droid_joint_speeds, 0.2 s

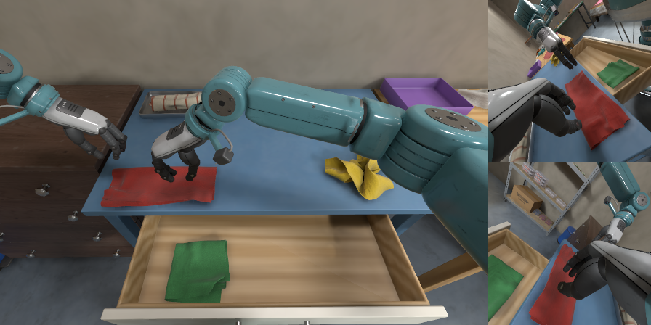R joints 90 5 -82 81 87 -57 -14, 483 138 886, 0 4 -100, 6 100 4, 22, tips 15 28 124, 21 65 126, 4 65 125. L joints 106 57 -104 73 135 -70 -81, 548 318 885, 0 -4 -100, -7 100 -4, 22, tips 15 -28 124, 21 -66 126, 4 -65 125. Torso joints 218. Base. Head 0 49. Camera 185 2 1269, 66 0 -75, 0 -100 0

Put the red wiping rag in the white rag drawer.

[-0.01, 0.02, 0.01, 0.01, 0.01, 0.00, -0.01, 0.76, 0.000, 0.000, 0.000, 0.000, 0.000, 0.000, 0.000, 0.000, 0.000, 0.01, -0.01, 0.00, 0.00, -0.01, 0.01, 0.02, 0.77, 0.000, 0.000, 0.000, 0.000, 0.000, 0.000, 0.000, 0.000, 0.000, 0.000, 0.000, 0.095, -0.01, 0.00, 0.00]
